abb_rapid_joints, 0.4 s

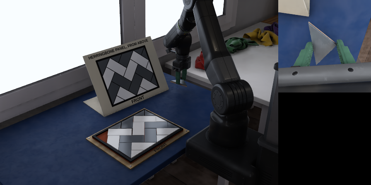R joints 24 51 79 0 49 -33, 531 -284 63, 0 1 -100, 15 -99 -1, 49. Torso joints 492. Base. Camera -539 1053 903, 63 -61 -47, -70 -72 -1
MoveAbsJ [24.4,51.4,79.3,0.4,49.3,-33.1], vmax, fine, tool0;
g_MoveTo 49.4;
Set_torso [492.1];
Set_base [0.0,0.0,0.0];

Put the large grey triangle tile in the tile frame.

MoveAbsJ [18.2,42.7,99.6,0.2,38.3,-50.9], vmax, fine, tool0;
g_MoveTo 45.1;
Set_base [0.0,-0.1,0.0];
